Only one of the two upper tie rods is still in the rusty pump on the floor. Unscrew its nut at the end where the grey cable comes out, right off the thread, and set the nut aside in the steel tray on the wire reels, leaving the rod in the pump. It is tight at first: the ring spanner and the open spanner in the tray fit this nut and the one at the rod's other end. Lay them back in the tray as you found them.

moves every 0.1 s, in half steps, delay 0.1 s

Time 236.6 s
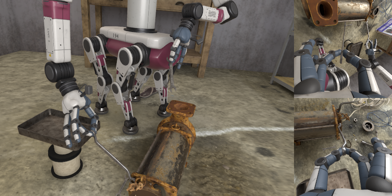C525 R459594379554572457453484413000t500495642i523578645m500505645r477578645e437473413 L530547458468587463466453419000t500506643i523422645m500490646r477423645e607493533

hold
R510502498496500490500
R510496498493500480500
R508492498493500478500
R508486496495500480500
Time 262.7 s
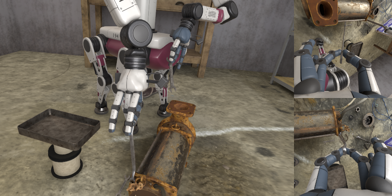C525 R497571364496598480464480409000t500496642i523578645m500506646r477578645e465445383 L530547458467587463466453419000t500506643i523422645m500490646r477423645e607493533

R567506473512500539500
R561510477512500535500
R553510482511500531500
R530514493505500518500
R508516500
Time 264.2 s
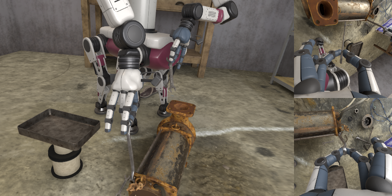C525 R489572367510596473462478410000t500496641i523578645m500506646r477578645e450445388 L530547458467587463466453419000t500506643i523422645m500490646r477423645e607493533

R449534518490500467500
R457534516491498472500
R461534514493498474500
R463536512491500474500
R463540514491500472500
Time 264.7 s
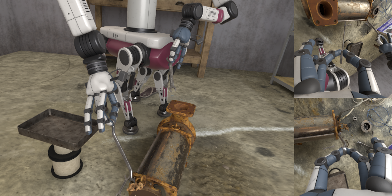C525 R476577371534587464457481412000t500496641i523578645m500506646r477578645e433451401 L530547458467587463466453419000t500506643i523422645m500490646r477423645e607493533

R465542514491500472500e500556534
R465548516489500469500
R465552516488500465500
R467554516490500465500
R475550513491500470500
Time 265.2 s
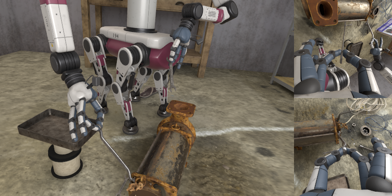C525 R465586375555571456452484414000t500496641i523578645m500506646r477578645e432466411 L530547458467587463466453419000t500506643i523422645m500490646r477423645e607493533

R492534510495500482500
R504518504498500492500
hold
hold
hold
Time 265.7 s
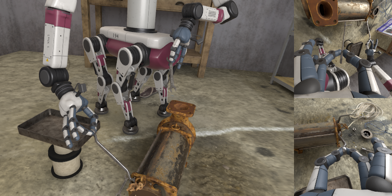C525 R460591378565559453450487414000t500496641i523578645m500506646r477578645e438481421 L530547458468587463466453419000t500506643i523422645m500490646r477423645e607493533

R506502500
R502496502502500502500
R510484496506500510500
R525468489509500520500
R539456484513500531500
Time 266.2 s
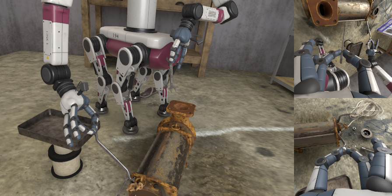C525 R461589377562564454450486414000t500496641i523578645m500506646r477578645e436477418 L530547458467587463466453419000t500506643i523422645m500490646r477423645e607493533

R547454484512500535500
R549458484512500533500e480426463
R547464486513498529500
R545468488513498527500
R545472488511498525500e526462459
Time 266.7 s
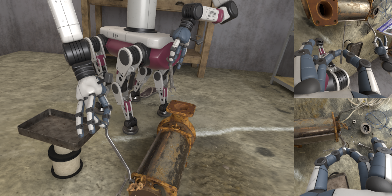C525 R473579373541583461455482413000t500496642i523578645m500506646r477578645e429456405 L530547458467587463466453419000t500506643i523422645m500490646r477423645e607493533

R543478488511500525500
R543480484511500525500
R545482484511500527500
R549482482511500531500
R557486479512500535500
